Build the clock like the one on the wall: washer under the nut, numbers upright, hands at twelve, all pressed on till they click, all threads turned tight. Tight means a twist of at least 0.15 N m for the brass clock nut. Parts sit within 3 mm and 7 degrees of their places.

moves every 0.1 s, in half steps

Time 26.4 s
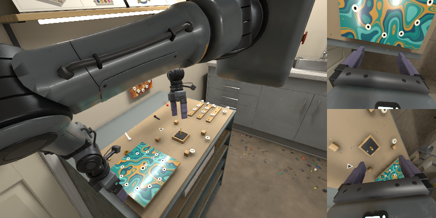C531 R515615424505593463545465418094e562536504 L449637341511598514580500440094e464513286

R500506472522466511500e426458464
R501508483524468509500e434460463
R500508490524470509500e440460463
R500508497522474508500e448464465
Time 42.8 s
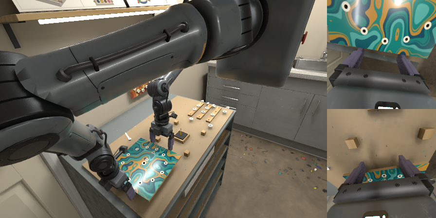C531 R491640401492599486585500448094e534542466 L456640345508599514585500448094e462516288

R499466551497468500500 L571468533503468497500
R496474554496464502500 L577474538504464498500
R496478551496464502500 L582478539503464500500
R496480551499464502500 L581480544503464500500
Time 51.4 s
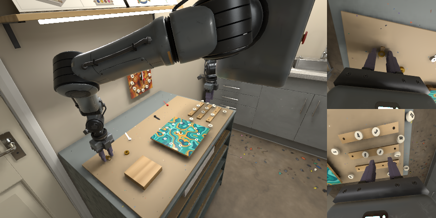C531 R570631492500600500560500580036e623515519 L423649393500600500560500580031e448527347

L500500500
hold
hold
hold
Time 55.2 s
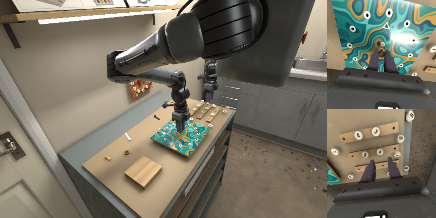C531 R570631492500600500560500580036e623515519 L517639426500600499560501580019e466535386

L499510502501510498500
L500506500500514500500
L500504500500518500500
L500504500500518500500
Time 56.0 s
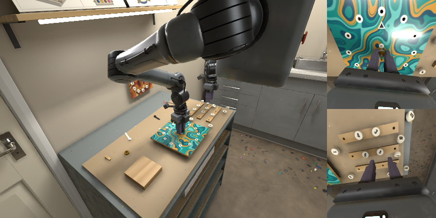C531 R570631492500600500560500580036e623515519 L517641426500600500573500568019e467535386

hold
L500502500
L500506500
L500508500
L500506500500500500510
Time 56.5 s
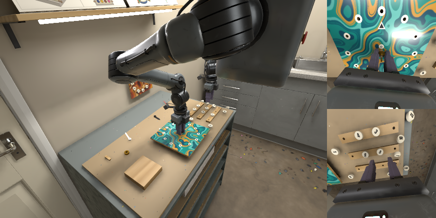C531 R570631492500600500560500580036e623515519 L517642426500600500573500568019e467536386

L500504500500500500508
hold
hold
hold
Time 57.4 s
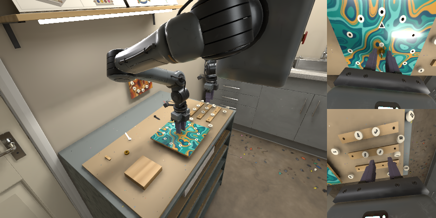C531 R570631492500600500560500580036e623515519 L517637426500600500572500569027e465533386

L485426496500494500510
L453442484500486500500
L418466471500478500500
L396486463500474500500e449466421
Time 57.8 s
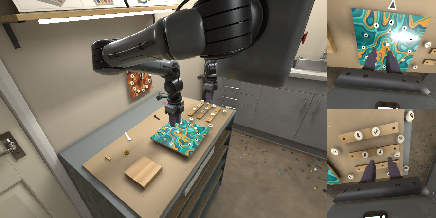C531 R570631492500600500560500580036e623515519 L507625422500600500565500576036e457525378

L391498462500474500500e455472416
L389500462498474499500
L389500462498474499500
L389500462499474502500
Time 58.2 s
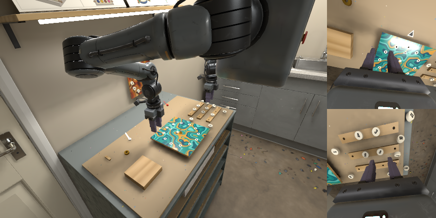C531 R570631492500600500560500580036e623515519 L483624414501600500548500588037e449520359

L390500460499474502500
L390500460500474500500
L390502460502472501500
L399512465502474501500
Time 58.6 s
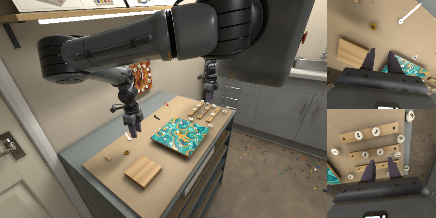C531 R570631492500600500560500580036e623515519 L458625405500600500529500596037e446517344

L412526471500476500500e499502476
L446550481500480500500
L478566492500488500500
L497566497499492502500
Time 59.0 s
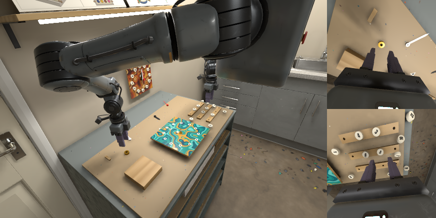C531 R570631492500600500560500580036e623515519 L445635401501600500515500599037e446521341

L500550500500494503500
L500528500502496501500
hold
L500500500500500500500
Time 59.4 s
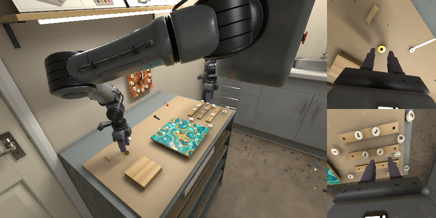C531 R570631492500600500560500580036e623515519 L445642401500600500512500599037e448526343

hold
L502504501
L500520503
L500538500
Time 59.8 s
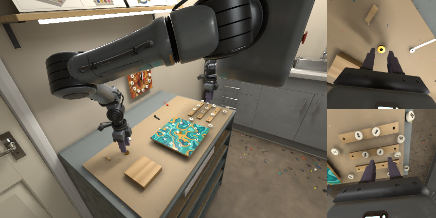C531 R570631492500600500560500580036e623515519 L445643401500600500512500599037e448527344

L500542500
L502534501
L500518503
hold
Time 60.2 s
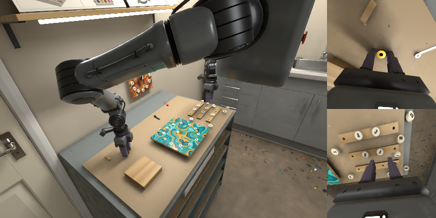C531 R570631492500600500560500580036e623515519 L445651401500600500512500599037e449531346

L498500499
L500500500500500500463
hold
hold
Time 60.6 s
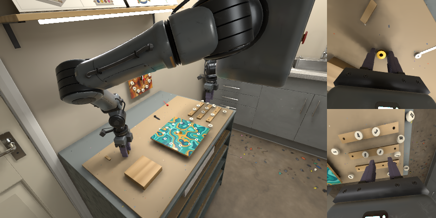C531 R570631492500600500560500580036e623515519 L445651401500600500512500599037e449531346

hold
hold
hold
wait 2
L509476502500484500500
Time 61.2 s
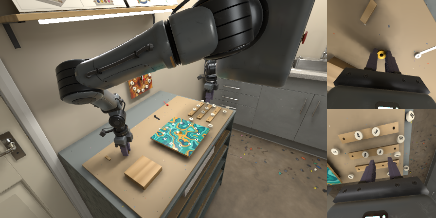C531 R570631492500600500560500580036e623515519 L446650401500600500511500599025e449531346

L520456507500466500500
L544458516500448500500e496492492
L570470525498432499500e502506507
L585478529498426499500e506514515
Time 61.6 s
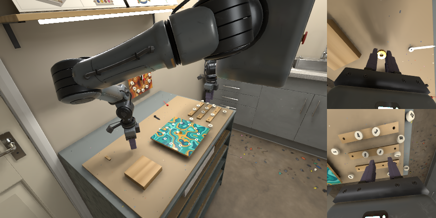C531 R570631492500600500560500580036e623516519 L457642405500600500468500595025e449530344

L587480530500426500500
L587482530500424500500
L588482532500424500500
L588482532500424500500
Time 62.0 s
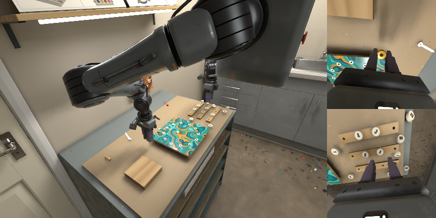C531 R570631492500600500560500580036e623515519 L476637412500600500422500562025e451536349

L587482530500424500500
L587482530501424498500e519518549
L587482530501424498500e513492568
L585480532500424500500e516480581
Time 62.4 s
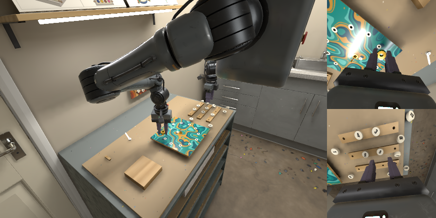C531 R570631492500600500560500580036e623516519 L496633419500600501400500510025e455539360

L587480530498424499500e521472588
L587482530498424499500e528482583
L581484528500426500500e534494572
L561494520500440500500e529496553
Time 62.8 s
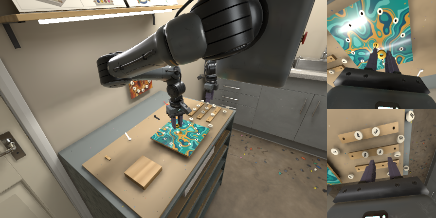C531 R570631492500600500560500580036e623516519 L514630425500600500410500457025e461535378

L537506512501456498500e521502531
L516512506501476498500
L504514501
hold
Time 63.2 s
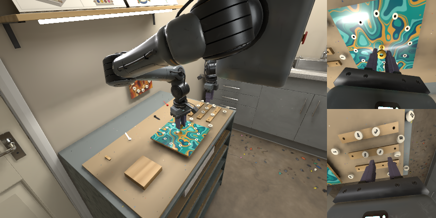C531 R570631492500600500560500580036e623515519 L517632426500600501417500444025e464536382

L500502500500500500500
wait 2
L500502500
L501508498498500499500
L501516498
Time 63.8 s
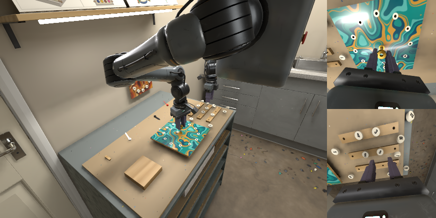C531 R570631492500600500560500580036e623515519 L517633426500600500418500443025e465537382

L500524500
L500526500
L500524500
L500516500502504501500
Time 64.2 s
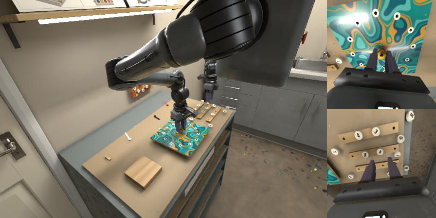C531 R570631492500600500560500580036e623515519 L517638426500600500418500443025e466540382

L500510500500510500500
L500506500500514500500
L500504500500516500500
L500504500500518500500
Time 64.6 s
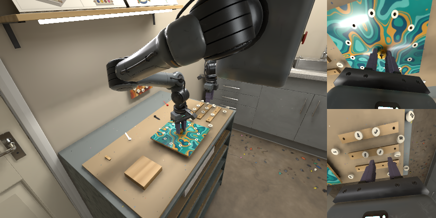C531 R570631492500600500560500580036e623515519 L517640426500600500412500452025e466540382

L500504500500516500500
L500502500
L500502500500504500500
hold
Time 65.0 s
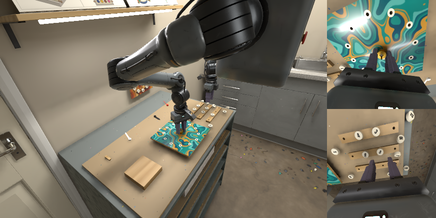C531 R570631492500600500560500580036e623515519 L517641426500600500409500459025e467540383

hold
L500502500500528500500
L500502500500558500500e498478514
L500502500501584498500
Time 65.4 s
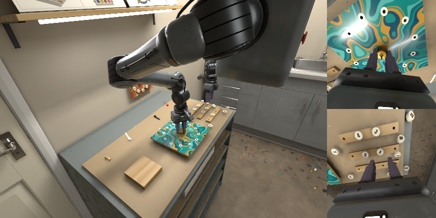C531 R570631492500600500560500580036e623515519 L517641426500600500402500479025e467538384

L500502500500602500500e502466525
L500502500500610500500
L500502500500612500500e507462529
L500502500500612500500
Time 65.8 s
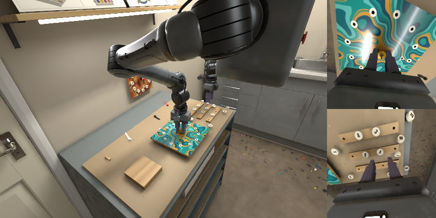C531 R570631492500600500560500580036e623515519 L517641426500600500417500556025e467530390

L500502500500612500500e513460531
L500502500500612500500e509476520
L500502500500612500500e505492509
L500502500500612500500e503496505
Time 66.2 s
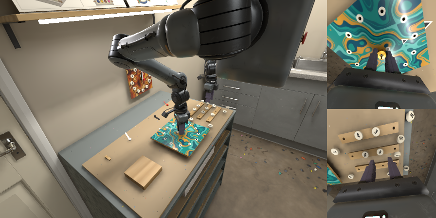C531 R570631492500600500560500580036e623516519 L517641426500600500488500599025e469524394

L500502500500612500500e501504498
L500502500500610500500e500506497
L500502500502610501500e502500501
L500502500502612501500e500502500
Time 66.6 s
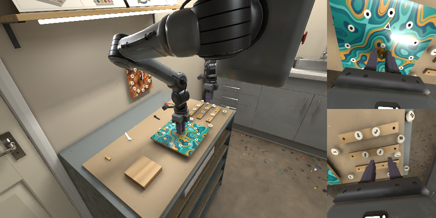C531 R570631492500600500560500580036e623515519 L517641426500600500566500575025e469524394

L500502500500612500500e500506497
L500502500500612500500e500500500
L500502500500612500500e502500501
L500502500500612500500e498506496
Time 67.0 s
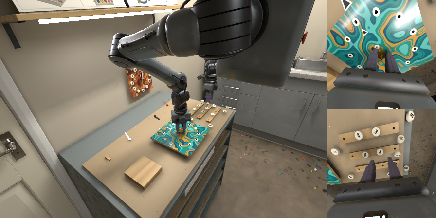C531 R570631492500600500560500580036e623515519 L517641426500600500600500500025e469524394

L500502500500612500500e498500499
L500502500500612500500e503496505
L500502500500612500500e500502500
L500502500500610500500e500506497
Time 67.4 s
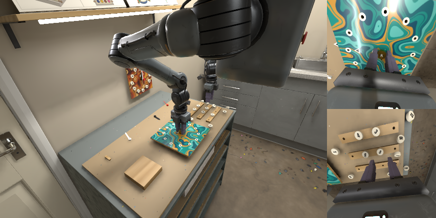C531 R570631492500600500560500580036e623516519 L517641426500600500566500425025e469524394

L500502500500612500500e502500501
L500502500500612500500e500500500
L500502500500608500500
L500502500500592500500
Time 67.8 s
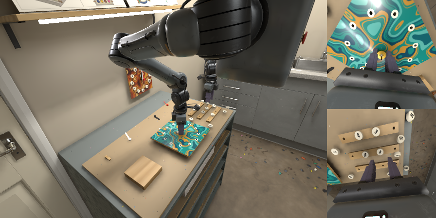C531 R570631492500600500560500580036e623515519 L517641426500600500489500401025e470523395

L500502500500572500500
L500502500500540500500
L500502500500514500500
hold
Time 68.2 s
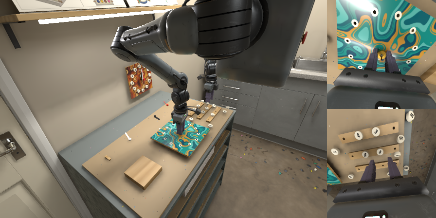C531 R570631492500600500560500580036e623515519 L517641426500600499456500410025e471519398

hold
L500502500500498500510
L500502500500498500509
hold
hold
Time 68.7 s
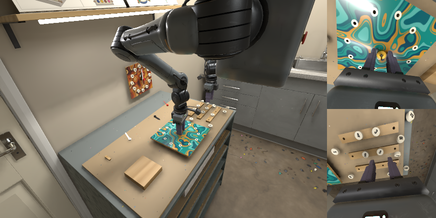C531 R570631492500600500560500580036e623515519 L517641426500600499456500410035e471520398

L500500500502496501500
L500500500502472501500
L501500498500444500500
L500500500498418499500
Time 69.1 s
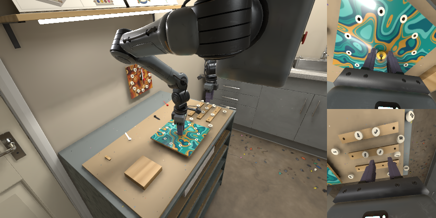C531 R570631492500600500560500580036e623515519 L517641425500600500476500403034e470522397

L500500503500400500500
L500500500500392500500
L501500498500390500500
L500500500500390500500
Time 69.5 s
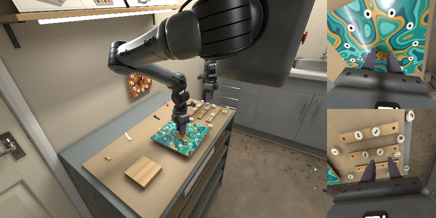C531 R570631492500600500560500580036e623515519 L517641426500600500553499415034e467530390

L500500500502390501500
L500500500500390500500
L500500500500392500500
L500502500500392500500
